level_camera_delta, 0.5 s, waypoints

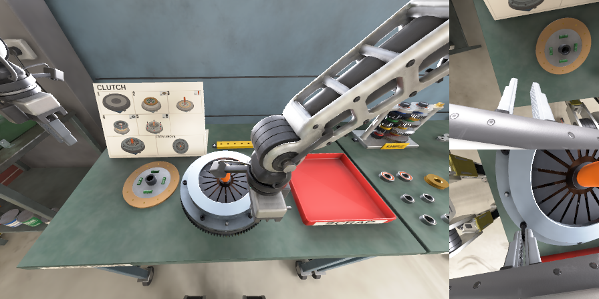R 72 348 150, 0 100 0, -4 0 100, 5. L -419 258 298, 0 100 0, 94 0 -34, 24. Base. Head 0 45. Camera 491, 0 71 71, 100 0 0

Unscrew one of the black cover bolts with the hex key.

R500497500500505500495 L500500500 B500500500
